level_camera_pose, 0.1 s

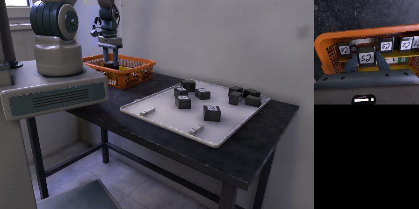R -211 280 1185, 0 100 0, -82 0 57, 47. Base. Camera 379, 1 38 92, 100 -3 0
R447570546500600500418500557047 B500500500

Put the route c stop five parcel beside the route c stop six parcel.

R446579546500600500418500557043
